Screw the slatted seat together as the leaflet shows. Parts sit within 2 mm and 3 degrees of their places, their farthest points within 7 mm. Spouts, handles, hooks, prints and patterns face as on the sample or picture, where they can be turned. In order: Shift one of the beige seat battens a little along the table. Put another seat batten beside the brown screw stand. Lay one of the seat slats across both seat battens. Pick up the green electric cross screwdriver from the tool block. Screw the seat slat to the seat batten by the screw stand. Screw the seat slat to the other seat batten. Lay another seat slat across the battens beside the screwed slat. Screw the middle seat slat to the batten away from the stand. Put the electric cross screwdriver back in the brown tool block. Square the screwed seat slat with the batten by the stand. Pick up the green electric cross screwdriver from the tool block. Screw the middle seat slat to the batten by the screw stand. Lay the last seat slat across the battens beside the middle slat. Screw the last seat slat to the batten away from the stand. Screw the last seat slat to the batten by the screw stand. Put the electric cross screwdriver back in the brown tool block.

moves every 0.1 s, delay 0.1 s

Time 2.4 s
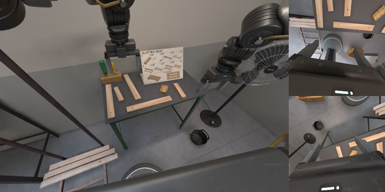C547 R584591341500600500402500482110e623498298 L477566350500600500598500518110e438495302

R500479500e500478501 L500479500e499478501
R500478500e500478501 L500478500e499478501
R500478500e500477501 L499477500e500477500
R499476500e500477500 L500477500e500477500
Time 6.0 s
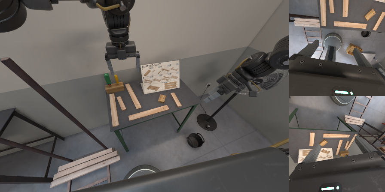C548 R584598336450586505444471422110e641508279 L477568350500600500598500518110e437497302

R493500496522478518500e518521479
R492499497526478519500e518523479
R491498496529479519500e517526480
R490497496532480518500e516528482
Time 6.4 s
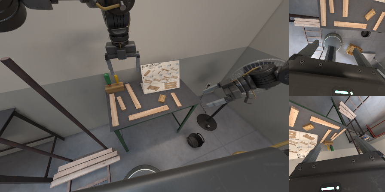C547 R581598335427567512476491403110e648517271 L477568350500600500598500518110e437497302

R489495496536481518500e515530484
R489494495540483518500e514533485
R490493495542485517500e512533488
R489492494544487516500e510535492
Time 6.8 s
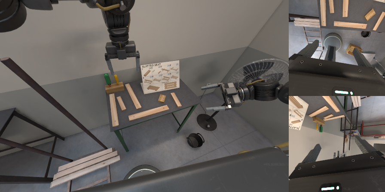C547 R577596333410539520496539408110e654530265 L477568350500600500598500518110e437497302

R489491493547490515500e508535495
R489490492548493514500e506535497
R483486487541491518500e504542504
R471480478526480524500e500553516
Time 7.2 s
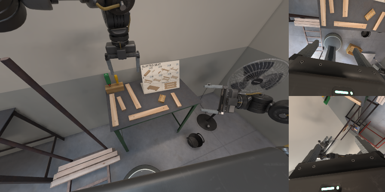C547 R573593331403509524494581442110e656540264 L477568350500600500598500518110e437497302

R463477470512469527500
R458490482501473519500
R452508499493484506500e486542535
R446519508489491495500e484528537
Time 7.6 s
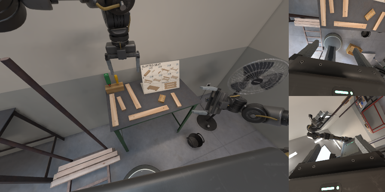C548 R556588323403478490487585449110e653565276 L477568350500600500598500518110e437497302

R443523506490492489500e482520539
R444525501492492485500e481513539
R448526497495491483500e479507540
R454527494498491480500e478500540
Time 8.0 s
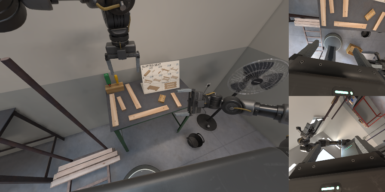C547 R536596324402490481504580440110e647571288 L477568350500600500598500518110e437497302

R459528491500490478500e476494541
R466529488503489476500e475487541
R475529488505489475500e474482539
R483529490508489475500e473479537
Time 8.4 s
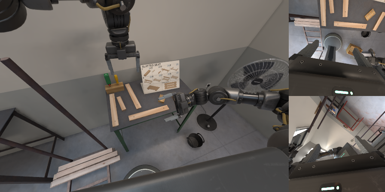C548 R520609320409523466539573445110e635568308 L477568350500600500598500518110e437497302

R493528493510490475500e474475533
R501527497512490474500e474470529
R509525501513491474500e475469527
R515522506514491475500e474466523
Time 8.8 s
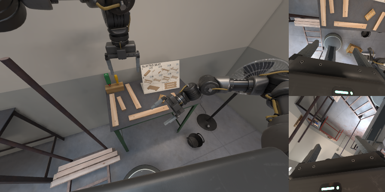C547 R519618318425553461566564460110e627560317 L477568350500600500598500518110e437497302

R521518510515492476500e475465518
R525514514516492476500e475465516
R528510517516493477500e477466513
R529505520515494478500e478466511
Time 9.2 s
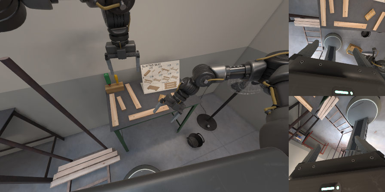C548 R529625324454584469589542482110e616544326 L477568350500600500598500518110e437497302

R530501521514494480500e480467508
R529498521513495482500e482471505
R528495521513496483500e485473503
R526492520512496485500e487475501
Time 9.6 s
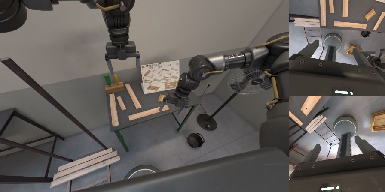C548 R541625332479597484598520494110e609532328 L477568350500600500598500518110e437497302

R523491518510496487500e487478501
R520491515508497489500e489481500
R516492513507498491500e491484500
R513494510506499493500
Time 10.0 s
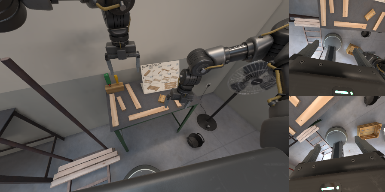C547 R549622339495600496600505500110e605524328 L477568350500600500598500518110e437497302

R509494508504499495500
R505497504502499497500
hold
hold
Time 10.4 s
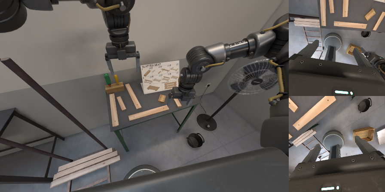C547 R552620341500600500600500501110e604522328 L477569350500600500598500518110e437497302

hold
B501500497
B504500489
B509500476
R502500501 L502500501 B514500463
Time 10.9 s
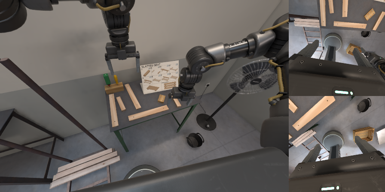C547 R552620341500600500600500501110e606522328 L477568351500600500598500518110e438497304

B518499452
R503501501500501500500 B522499442
L503500502 B525499436
B527498429
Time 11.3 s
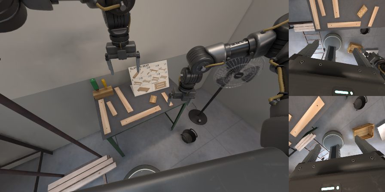C548 R552620341500600500600500500110e607522327 L477568350500600500598500518110e439497306

B528498425
L501500499 B530498422
B529498425
B528498425
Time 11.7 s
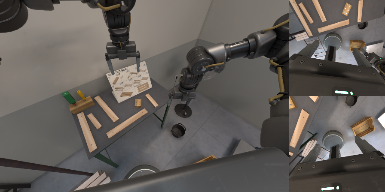C547 R552620341500600500600500500110e604522328 L477568351500600500598500518110e437497302

B526498430
B525498436
B521499446
B517499455
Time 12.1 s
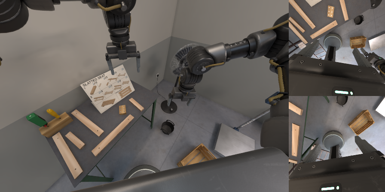C548 R552620340500600500600500500110e604522328 L477569351500600500598500518110e437497302

L498499498 B513499466
R498499499 B509499478
L498499498
L497500498 B505499506
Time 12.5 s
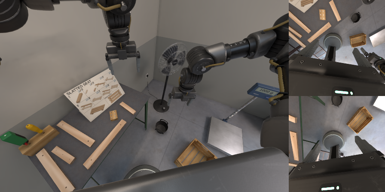C548 R552620341500600500600500500110e604522328 L477568350500600500598500518110e437497302

R498499499 B513500522
R497500501500499500500 L497500500 B524500539
L495502506 B533501553
R496502507 B539502565
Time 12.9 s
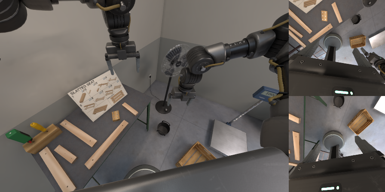C547 R551620342499600501600501501110e600523335 L477568351500600501598500518110e433497305

B543503572
L496501500 B544503571
R498498496 B543503568
B537502560
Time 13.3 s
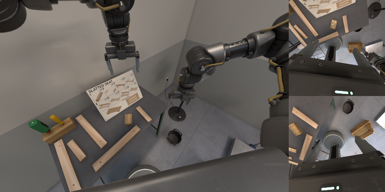C548 R551620341500600499600500501110e601522332 L476569350500600500598500518110e434497302

B530502549
B522501536
L503498498 B512501518
R503499497
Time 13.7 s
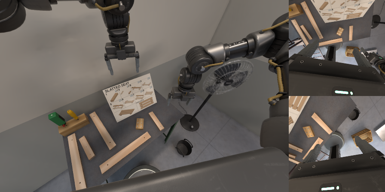C548 R551620341500600499600500501110e604522328 L477569350500600500598500518110e437497301

R504498495 L504497495
hold
hold
hold
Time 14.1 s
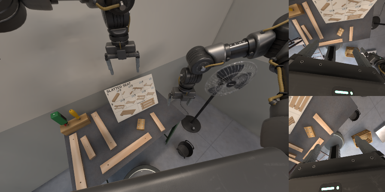C547 R551620341500600500600500501110e604522329 L477568351500600500598500518110e436497303

R498501503 L498502503
hold
hold
hold
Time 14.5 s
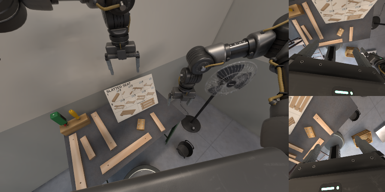C548 R552620341500600500600500501110e605522328 L477569350500600500598500518110e437497302

hold
R499501500500500500460 L499501500500501500460 B500500500
R496508502500498500460 L496505499500503500460
R492516503500496500460 L492510495500506500460e487498499
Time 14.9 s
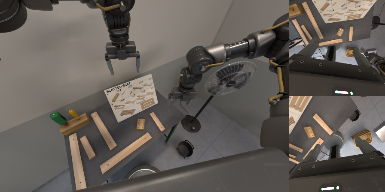C547 R551621341500600500600500501110e604523329 L477569350500600500599500517110e436498303

R486529504500492500500 L487517490500512500460e478498498
R480540505500489500468 L483523486500517500471e471501499
R477548505500488500500 L481527484500519499500e468506501
R476550506500487500500e475544518 L479528485500520499500
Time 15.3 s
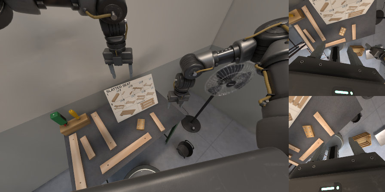C547 R545633343500600499599500513066e594533336 L472576346500600500600500499063e425498302

R476550507501487500500e477547515 L479528485500520500500
R477550507501487500500e473542513 L480529484500520500500
R477550506501487500500 L482528483500520500500
R477549506501487500500 L481528483499520500500e475516503
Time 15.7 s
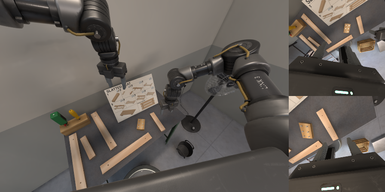C548 R538651345500600499596500528062e587547339 L465586341500600501597500475063e417501302

R478546505501488501500 L480529483499520500500e476520501
R482538505500490501500e482535501 L479529484500520500500
R487527504500493500500e489528499 L480528484500521500500
R493518502500495500500 L481528483500520500500
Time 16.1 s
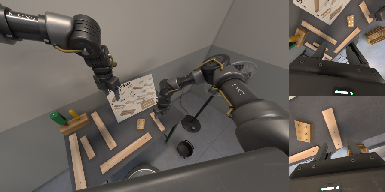C548 R529670347500600499590500545062e576563341 L456599334500600500584500446063e406508303

R496508501 L481528483500520500500
L481528483500520500500
L480528484500520500500
L480528484500520500500
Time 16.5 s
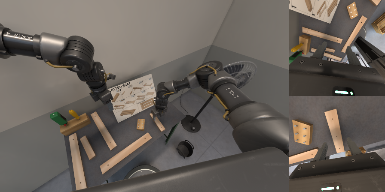C547 R527673348500600499588500547062e574566341 L448610327500600500566500425063e397514303

L480529484500520500500
L481528484500520500500
L481528484500520501500e485516499
L480529484500520500500e486516498
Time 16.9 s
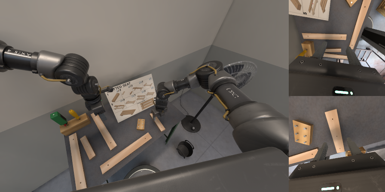C547 R527673348500600500588500547062e574566341 L442620322500600500546500411063e392520303

L480529484500520500500e484518497
L480528484500520500500e482522496
L480528484500520500500e480527495
L480528484500520500500e480528494
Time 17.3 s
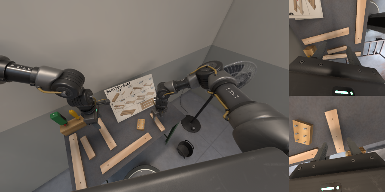C547 R527673348500600500588500547062e574566341 L434632315500600500520500402063e385527302

L480529483500520500500e478534492
L481528483500520500500e476534489
L481528484500520500500
L480529484501520500500e478531485
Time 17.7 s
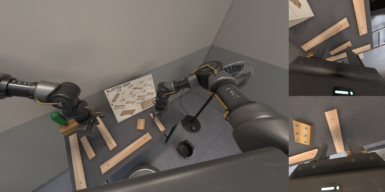C547 R527673348500600500588500547062e574566341 L425644308500600500489500401063e374543297

L480528484501520500500e479532484
Re499500500 L480529483500520500500e479531482
L480528484500520500500e480528480
L480529484500521500500e480531477
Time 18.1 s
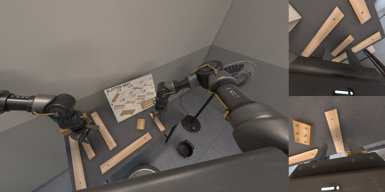C547 R527673348500600500588500547062e574565341 L418654303500600500466500406063e368551292

L481528484500521500500e482528477
L481528484500520500500
L482525486501518500500
L484523487501516500500
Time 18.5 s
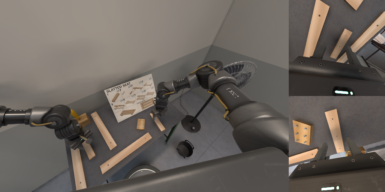C547 R527673348500600500588500547062e574565341 L410667296500600500438500421063e360564281

L489516490500512500500
L493510494500508500500e496510490
L497505498
hold
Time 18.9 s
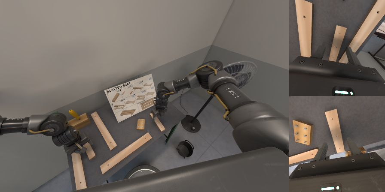C547 R527673348500600500588500547062e574566341 L406673292500600500428500431063e358567278

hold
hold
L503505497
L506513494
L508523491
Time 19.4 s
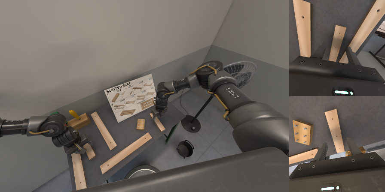C547 R527673348500600500588500547062e574566341 L406674292500600500427500432063e357568277

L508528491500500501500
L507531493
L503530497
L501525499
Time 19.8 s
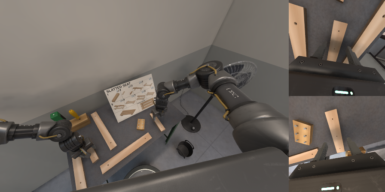C547 R527673348500600500588500547062e574566341 L409686288500600500427499432063e361579278

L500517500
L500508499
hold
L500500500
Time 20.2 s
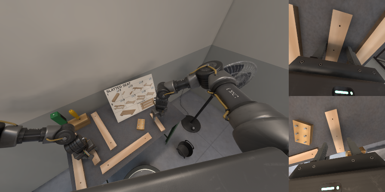C547 R527673348500600500588500547062e574566341 L409692288500600500427500432063e362582278

hold
hold
L503500502
L505500504500500500460
L505500504500500500460
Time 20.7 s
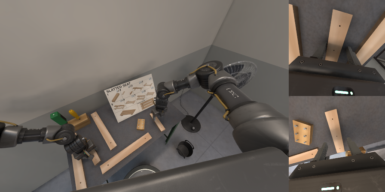C547 R527673348500600500588500547062e574566341 L409692289500600500427500432063e363582279

L502500502500500500460
L500500500500500500460
L499500499500500500460
hold
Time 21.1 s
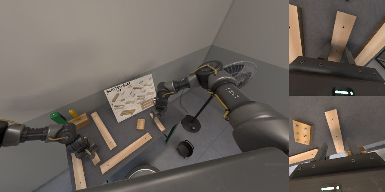C547 R527673348500600500588500547062e574566341 L410692290500600500427500432040e363583279

L500500500
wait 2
L500492500
L500482500
L499470501e493478502
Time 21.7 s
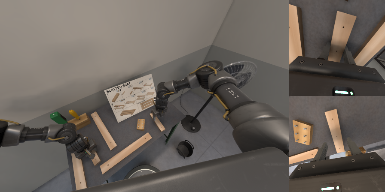C547 R527673348500600500588500547062e574566341 L410691289500600500427500432039e363582279

L498463503500502500500e493473503
L493466510500508500500e494473502
L488476516500514500500e495478500
L484488522500518500500
